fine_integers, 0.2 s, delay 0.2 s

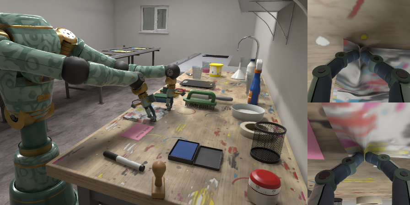R 443 189 13, 44 4 -90, -10 100 -1, 0, tips 0 0 96, 0 10 96. L 459 345 12, -3 1 -100, -8 -100 -1, 0, tips 0 7 96, 0 -4 96. Camera 738 -585 355, -34 89 -31, 93 37 3
44349,18927,1315,-1306,26799,224,0,0,-48,9597,0,1042,9608,45891,34458,1234,-31304,1216,516,0,0,710,9599,0,-377,9618

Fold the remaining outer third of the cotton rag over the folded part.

42892,18993,4057,-1059,25785,213,0,0,349,9398,0,343,9409,44359,34495,3957,-31236,1104,-3403,1,0,-388,9088,0,1183,8757
